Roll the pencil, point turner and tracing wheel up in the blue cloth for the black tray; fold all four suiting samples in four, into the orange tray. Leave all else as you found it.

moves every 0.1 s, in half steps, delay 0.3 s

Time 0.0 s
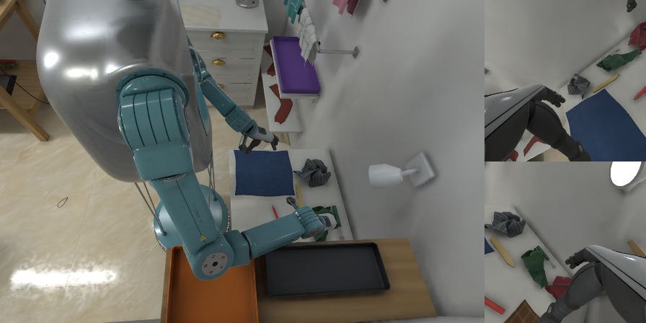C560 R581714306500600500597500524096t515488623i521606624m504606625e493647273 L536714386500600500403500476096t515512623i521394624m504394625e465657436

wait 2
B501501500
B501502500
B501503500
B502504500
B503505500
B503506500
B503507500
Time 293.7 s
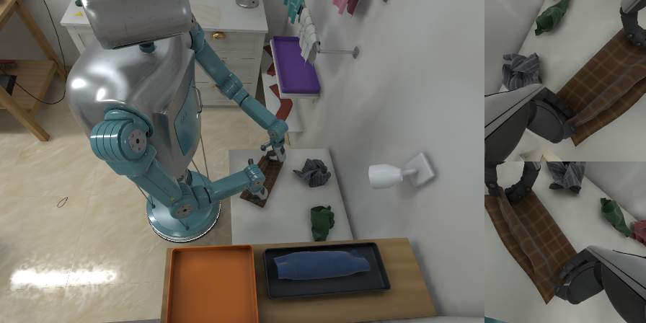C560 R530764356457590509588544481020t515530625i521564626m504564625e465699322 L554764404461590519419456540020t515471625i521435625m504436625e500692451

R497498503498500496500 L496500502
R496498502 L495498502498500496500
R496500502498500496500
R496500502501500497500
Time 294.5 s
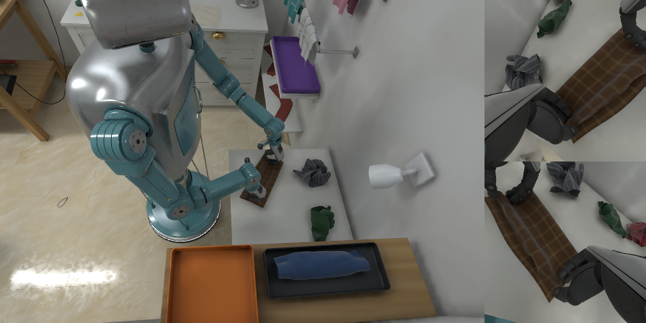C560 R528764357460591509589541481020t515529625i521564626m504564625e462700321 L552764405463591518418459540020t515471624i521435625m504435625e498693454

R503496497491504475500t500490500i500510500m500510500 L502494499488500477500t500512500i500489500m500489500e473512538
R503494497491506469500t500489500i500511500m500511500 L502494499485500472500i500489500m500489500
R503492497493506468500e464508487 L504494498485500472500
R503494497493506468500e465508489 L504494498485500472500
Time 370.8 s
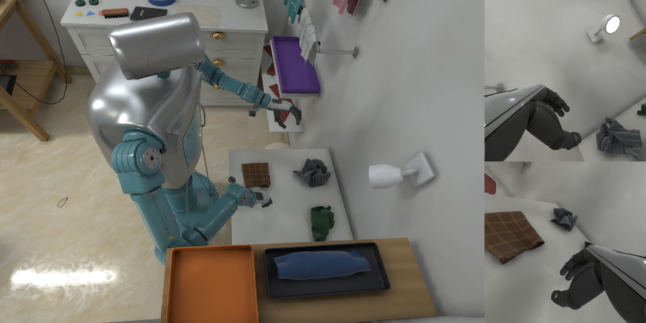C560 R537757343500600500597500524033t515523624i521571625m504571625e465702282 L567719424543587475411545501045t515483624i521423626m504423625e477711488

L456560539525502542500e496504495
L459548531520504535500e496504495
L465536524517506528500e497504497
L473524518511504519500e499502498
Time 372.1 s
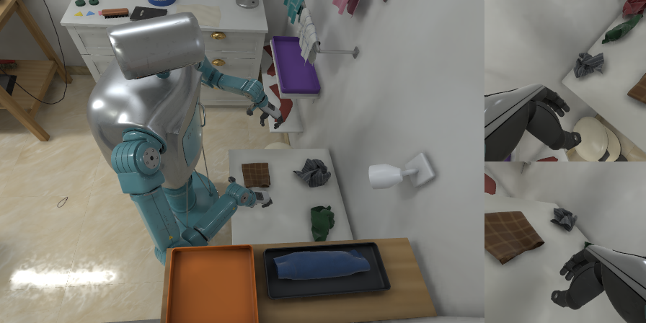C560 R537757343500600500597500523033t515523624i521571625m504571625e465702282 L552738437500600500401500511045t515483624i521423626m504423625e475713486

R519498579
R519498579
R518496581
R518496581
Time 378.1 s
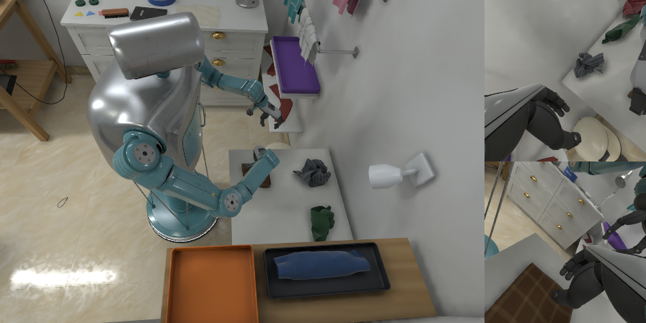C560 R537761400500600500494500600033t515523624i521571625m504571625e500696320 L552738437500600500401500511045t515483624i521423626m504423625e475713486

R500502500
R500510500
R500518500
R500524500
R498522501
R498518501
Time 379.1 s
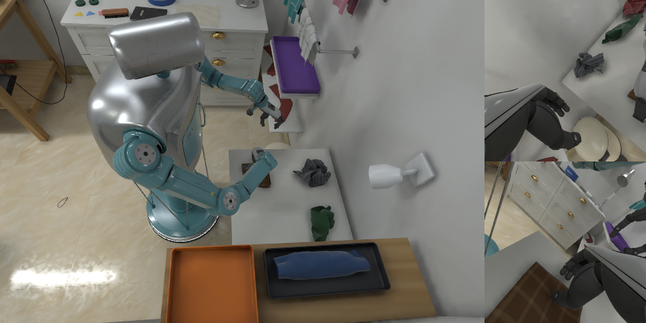C560 R537766400500600501494499600034t515523624i521571625m504571625e499698322 L552738437500600500401500511045t515483624i521423626m504423625e475713486

hold
R500504496t500503500i500497500m500497500
R501504493t500505500i500495500m500495500
R500504491i500495500m500495500
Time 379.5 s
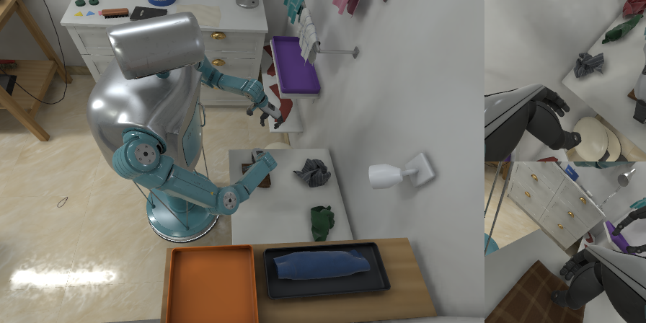C560 R537767400500600501494499600034t515523624i521571625m504571625e499698323 L552738437500600500401500511045t515483624i521423626m504423625e475713486

R500504491t499504500i500495500m500494500
R500504491t499504500i500495500m500495500
R500504491i500495500m500494500
R500504489t500503501i500494500m500494500
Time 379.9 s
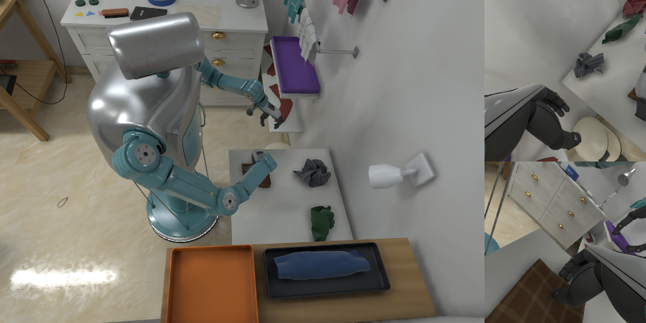C560 R537767398500600501494499600022t516528624i521565625m504565626e499698322 L552738437500600500401500511045t515483624i521423626m504423625e475713486

R500504489t500503501i500494500m500494500
R500504491t500503500i500494499m500494499
R500504491t500505500i500493500m500494500
R500504491t500505500i500494500m500494500
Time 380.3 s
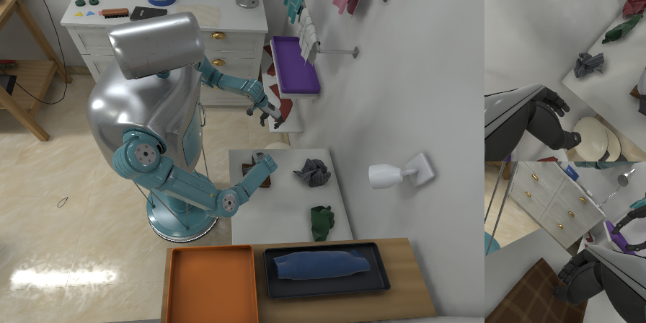C560 R537767397500600501494499600013t515532625i521561626m504559626e498698320 L552738437500600500401500511045t515483624i521423626m504423625e475713486

Rt500505500i500494500m500494500
Rt500507499i500492498m500492498
Rt500502499i500491498m500497498
Rt500507498i499495498m500495497
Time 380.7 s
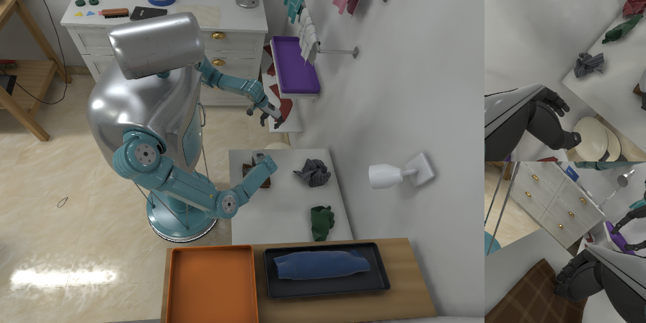C560 R537767396500600501493499600005t515535625i521555627m504555627e498698319 L552738437500600500401500511045t515483624i521423626m504423625e475713486

Rt501514496i499492497m500494497
Rt501520493i498489495m501492496
Rt501521493m501492497
Ri499490496m501493497
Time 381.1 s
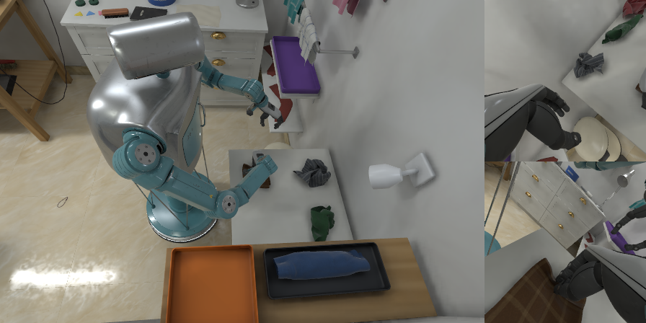C560 R537767396500600501493499600001t516535625i521549625m504552626e498698319 L552738437500600500401500511045t515483624i521423626m504423625e475713486

hold
Rt501521493
Ri498489495m500493497
R501500497
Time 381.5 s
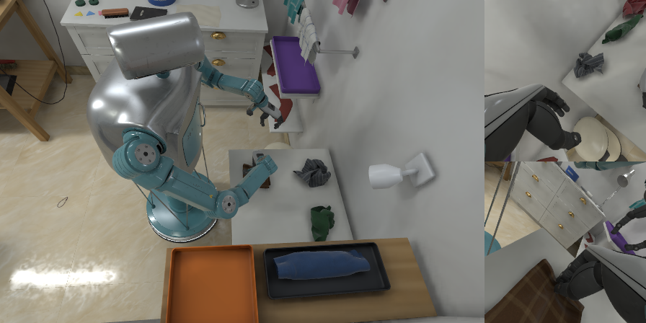C560 R537767396500600501493499600000t516536625i522549625m505550625e498698319 L552738437500600500401500511045t515483624i521423626m504423625e475713486

R500492496t501521492
R502484495
R500480496
R500476496
R501472493
R502470490
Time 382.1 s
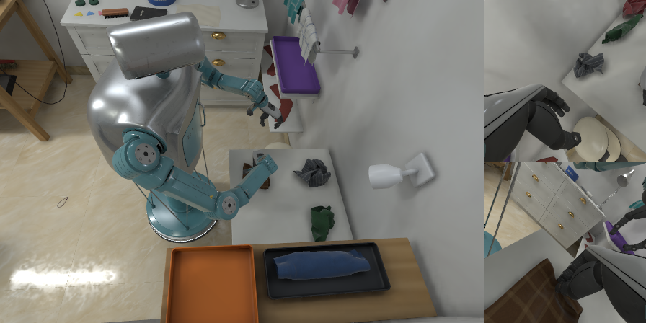C560 R537765395500600501494499600000t514538625i518550625m504549625e499697318 L552738437500600500401500511045t515483624i521423626m504423625e475713486

R501468488
R499468487
R499470487e508482479
R501464488
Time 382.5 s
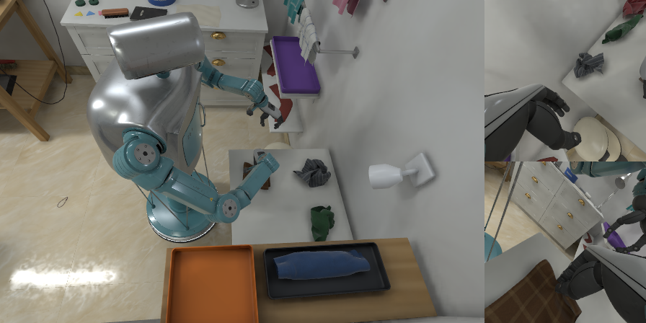C560 R537758393500600501494499600000t514538625i518550625m504549625e499695314 L552738437500600500401500511045t515483624i521423626m504423625e475713486

R502456484
R501448482
R502446479
R502444479
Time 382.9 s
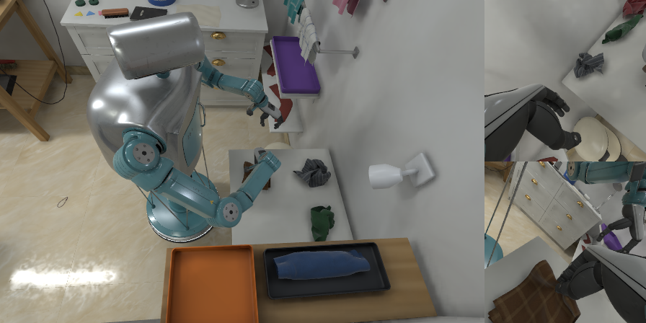C560 R537750391500600501494499600000t514538625i518550625m504549625e501691309 L552738437500600500401500511045t515483624i521423626m504423625e475713486

R502446479
R500456485
R501476493
hold
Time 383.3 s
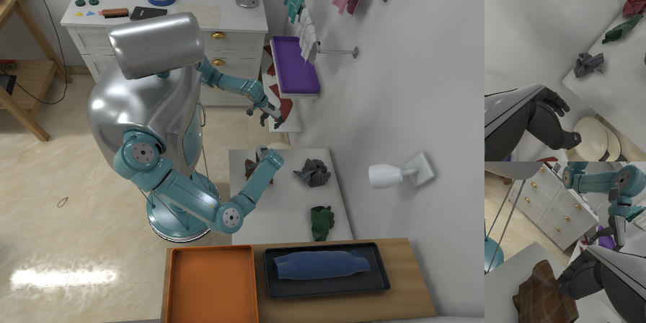C560 R537740387500600501494499600000t514538625i518550625m504549625e502687303 L552738437500600500401500511045t515483624i521423626m504423625e475713486

hold
hold
hold
hold
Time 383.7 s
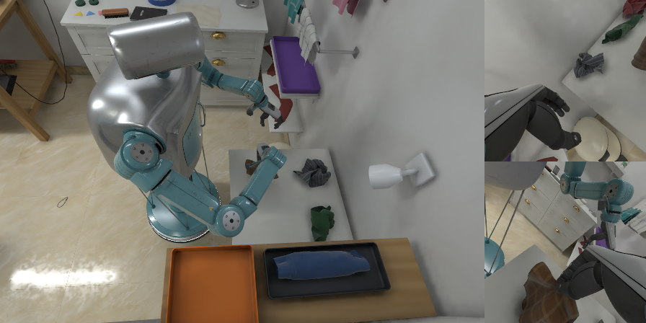C560 R538736385500600501494499600000t514538625i518550625m504549625e502686302 L552738437500600500401500511045t515483624i521423626m504423625e475713486

hold
hold
hold
R499496512500512500500
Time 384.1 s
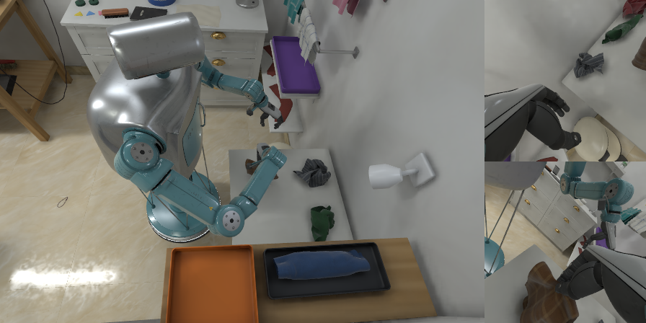C560 R538736385500600501494499600000t514538625i518550625m504549625e502686302 L552738437500600500401500511045t515483624i521423626m504423625e475713486

R498494525500526500500
R497492532500532500500
R497492532500532500500
R497492532500532500500
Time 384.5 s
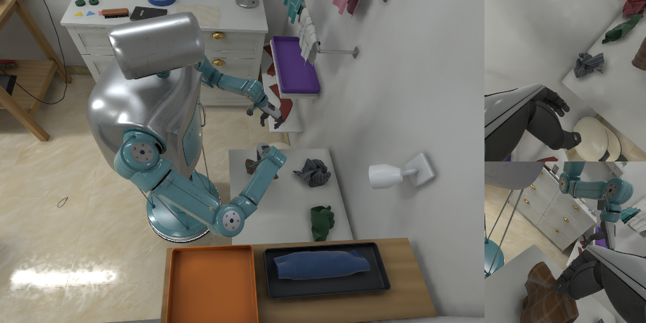C560 R537735387500600501499499600000t514538625i518550625m504549625e502686303 L552738437500600500401500511045t515483624i521423626m504423625e475713486

R498492529500532500500
R496490517500532500500
R497488503500532500500
R498486496502532499500e496504491
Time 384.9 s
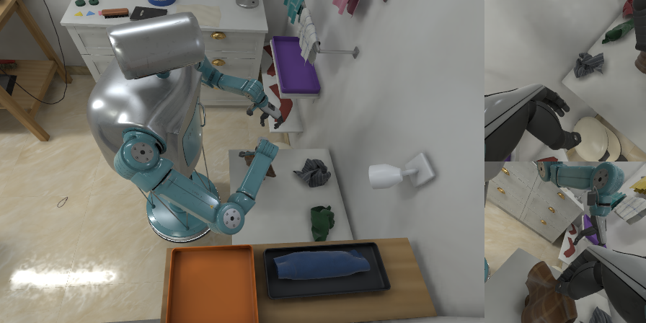C560 R537733394500600500523500597000t515538625i518551625m504549625e502687305 L552738437500600500401500511045t515483624i521423626m504423625e475713486

R498486495502532499500
R496488495500532500500
R497486497500532500500
R497486497500530500500
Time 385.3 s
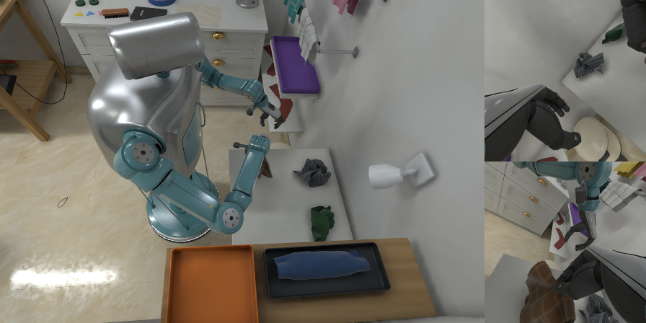C560 R536731395500600501545499589000t515538625i518551626m504549625e501689304 L552738437500600500401500511045t515483624i521423626m504423625e475713486

R496488495498530501500
R496488495498532501500
R497486497500532500500
R497486497500532500500
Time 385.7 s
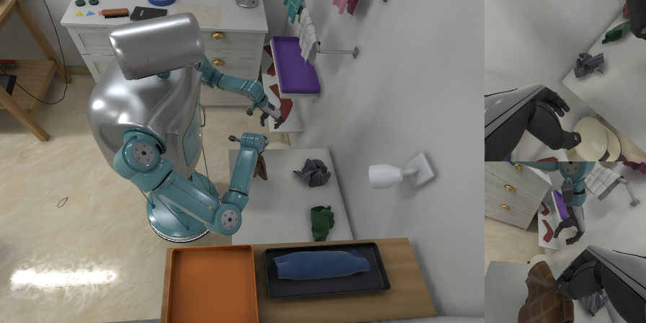C560 R536728394500600501564499577000t515538625i518551626m504549625e500691305 L552738437500600500401500511045t515483624i521423626m504423625e475713486

R498488495500532500500
R498488495500530500500
R497486497500530500500
R497486497500532500500
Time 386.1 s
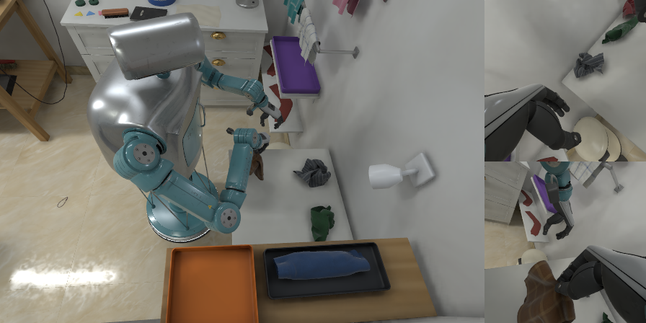C560 R535725393500600500580500560000t515538625i518551626m504548625e499694308 L552738437500600500401500511045t515483624i521423626m504423625e475713486

R497488497498532501500
R497488497498532501500
R497488497499528498500
R498492496499518498500
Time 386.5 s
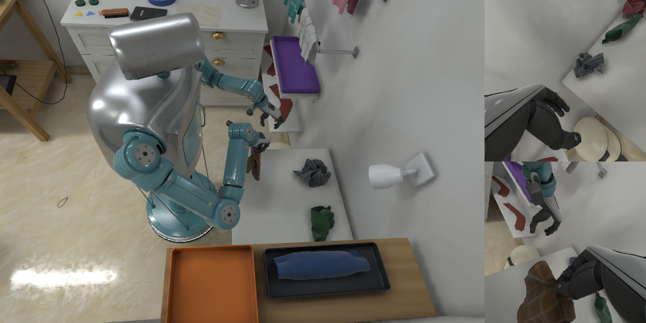C560 R534722392500600501593500537000t516538625i518551626m504548625e499695313 L552738437500600500401500511045t515483624i521423626m504423625e475713486

hold
hold
hold
hold
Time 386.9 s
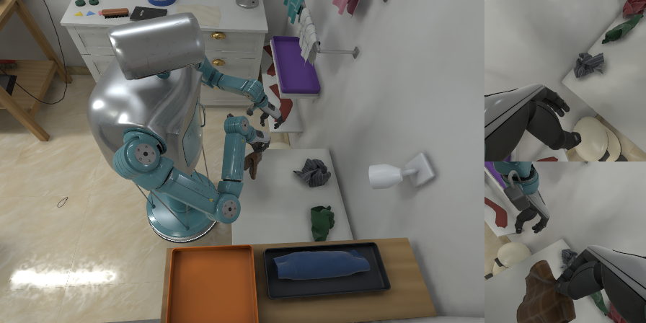C560 R534720391501600500597499524000t516538625i518551626m504548625e500696316 L552738437500600500401500511045t515483624i521423626m504423625e475713486

hold
hold
hold
hold
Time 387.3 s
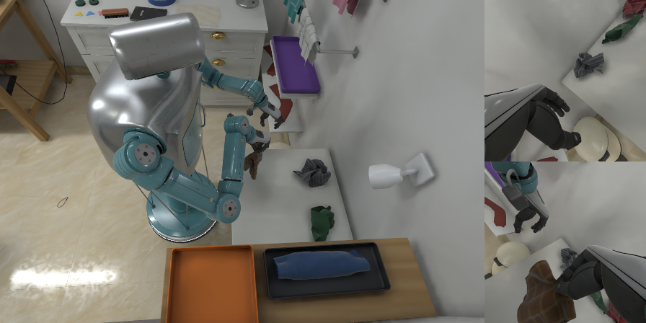C560 R534721391501600500597499524000t516538625i518551626m504548625e500696316 L552738437500600500401500511045t515483624i521423626m504423625e475713486

hold
hold
hold
R500498500 L500498500
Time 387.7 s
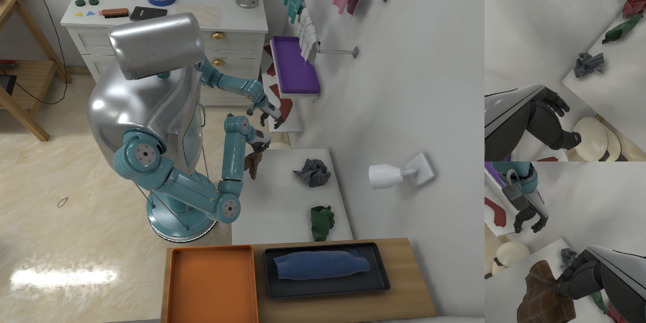C560 R534721391501600500597499524000t516538625i518551626m504548625e500696316 L552738437500600500401500511045t515483624i521423626m504423625e475713486

R500492500e495494502 L500492500e499492498
R498482501e487490506 L500482500e498484495
R498472501e482484508 L500472500e497476493
R498466501e482478508 L500466500e495468493
R500458500e482468508 L500458500e498462495
R500452500e483466510 L500452500e498458495
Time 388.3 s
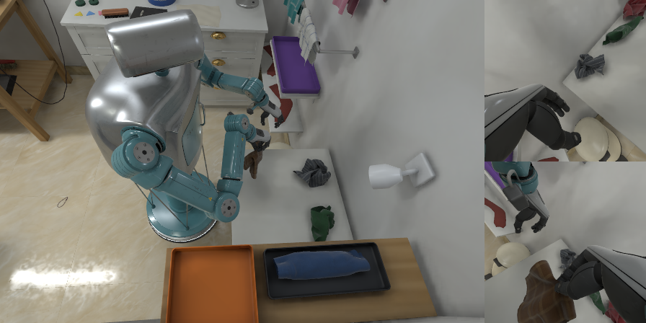C560 R534717391501600500597499524000t516538625i518551626m504548625e498694317 L552735437500600500401500511045t515483624i521423626m504423625e475710485

R500444500e485462511 L500444500e502458495
R500452500e486462508 L500450500e500458496
R500458500e487462506 L500458500e497458497
R500460500e486462504 L500462500e494458496
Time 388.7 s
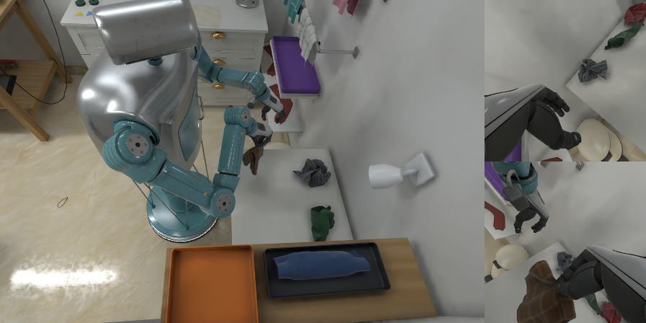C560 R534706391501600500597499524000t516538625i518551626m504548625e494687319 L552724437500600500401500511045t515483624i521423626m504423625e475701484

R500454500e489460505 L500454500e496458495
R500456500e489460505 L500456500e497458497
R500458500e489460505 L500458500e497458497
R500460500e488460503 L500460500e497458497
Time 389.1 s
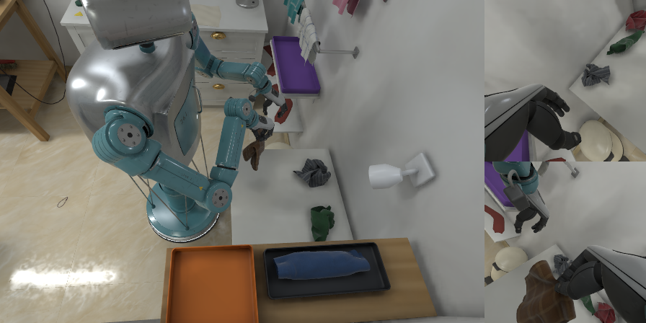C560 R534696391501600500597499524000t516538625i518551626m504548625e492679320 L552713437500600500401500511045t515483624i521423626m504423625e474692483

R500458500e489460505 L500458500e497458497
R500458500e489460505 L500458500e497458497
R500458500e491460504 L500456500e497458497
R500458500e491460504 L500458500e497458499
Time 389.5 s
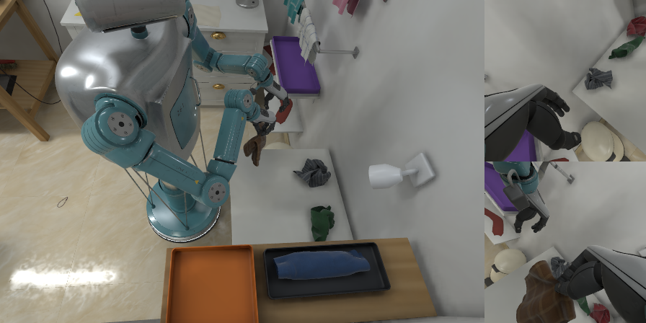C560 R534688391501600500597499524000t516538625i518551626m504548625e489670321 L552706437500600500401500511045t515483624i521423626m504423625e474683483

R500456500e492460506 L500458500e499458498
R500458500e492462506 L500460500e497458497
R500458500e491462504 L500458500e498458496
R500462500e491462504 L500460500e497458497
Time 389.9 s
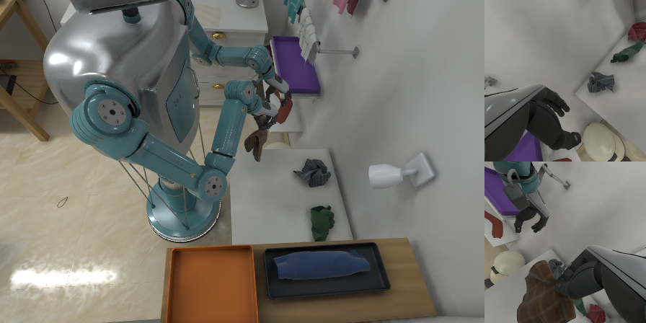C560 R534679391501600500597499524000t516538625i518551626m504548625e487662322 L552697437500600500401500511045t515483624i521423626m504423625e474674482

R500460500e493460503 L500458500e498458496
R500458500e493460503 L500460500e499458498
R500458500e492462506 L500460500e499458498
R500458500e492462506 L500458500e499458498
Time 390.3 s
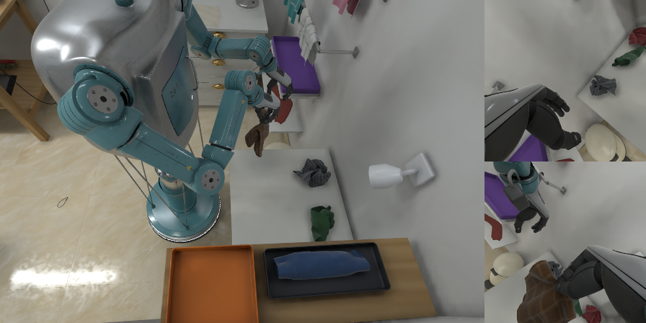C560 R534669391501600500597499524000t516538625i518551626m504548625e486653323 L552687437500600500401500511045t515483624i521423626m504423625e473666481

R500458500e492462506 L500458500e498458496
R500458500e492462506 L500456500e498458496
R500458500e492462506 L500458500e498458496
R500458500e491464508 L500458500e498458496
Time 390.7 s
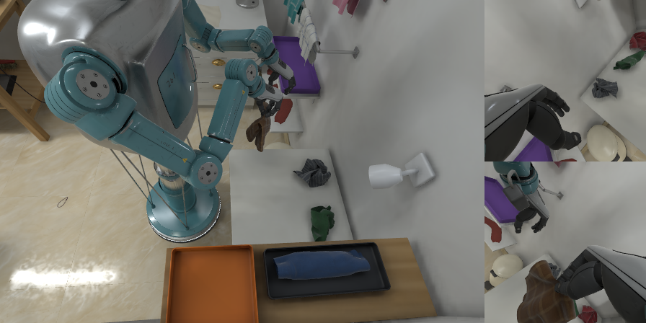C560 R534661391501600500597499524000t516538625i518551626m504548625e484645324 L552679437500600500401500511045t515483624i521423626m504423625e473657481

R500462500e491464508 L500462500e497460497
R500468500e488468507 L500468500e494460496
R500476500e487474506 L500476500e494468496
R500484500e490486507 L500486500e497480497
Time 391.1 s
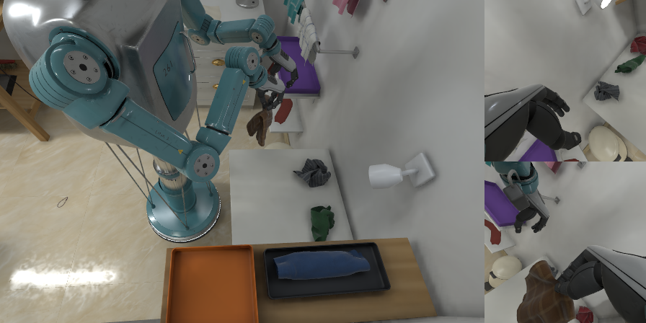C560 R534653391501600500597499524000t516538625i518551626m504548625e482637326 L552670437500600500401500511045t515483624i521423626m504423625e472648480

Re492498508 L500494500e499494498
hold
hold
hold
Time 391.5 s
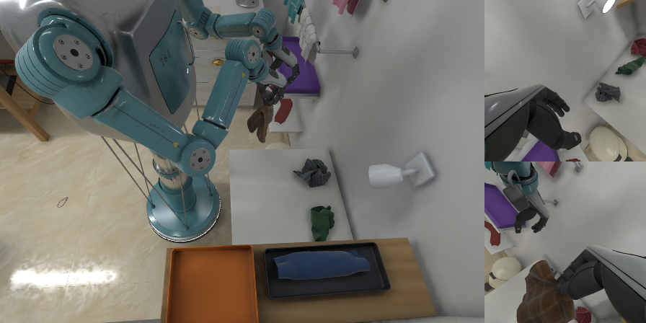C560 R534649391501600500597499524000t516538625i518551626m504548625e480634327 L552667437500600500401500511045t515483624i521423626m504423625e471643480

hold
hold
R496488460500504500500e503494462
R489476420500506500500e508476414
R485470397501506502500e504470395
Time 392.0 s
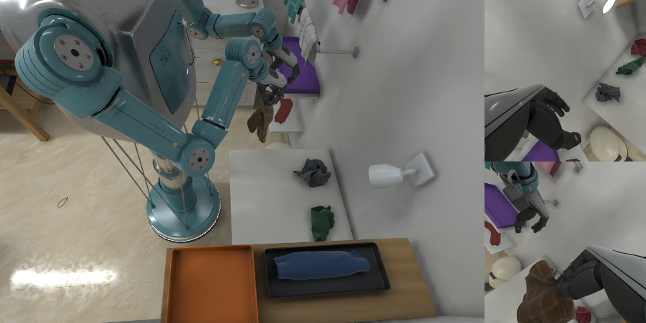C560 R533649391501600500597499524000t516538625i518551626m504548625e480634327 L552667437500600500401500511045t515483624i521423626m504423625e471643480

R485470397501506502500e490478408
R487472401501508502500e476486421
R486472403498508501500
R485472402498508501500
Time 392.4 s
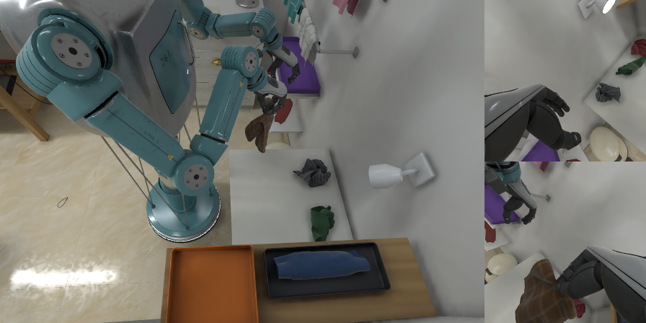C560 R531644372501600500598499520000t516538625i518551626m504548625e479630309 L552667437500600500401500511045t515483624i521423626m504423625e471643480

R484472400498506501500
R486472399500506500500
R487472401500508500500
R485472402499508503500
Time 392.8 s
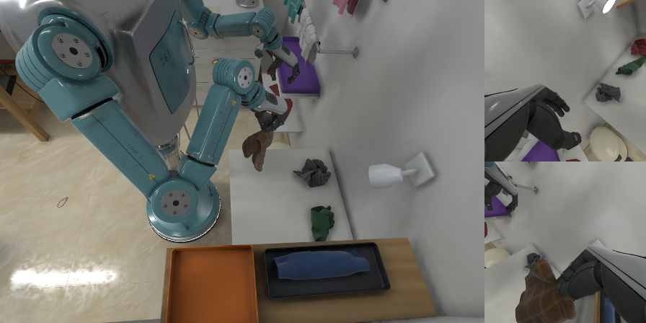C560 R528638352501600500599499514000t516538625i518551626m504548625e472627293 L552667437500600500401500511045t515483624i521423626m504423625e471643480

R486470403499506503500
R487472401500506500500
R485474402500508500500
R475484413500508500500
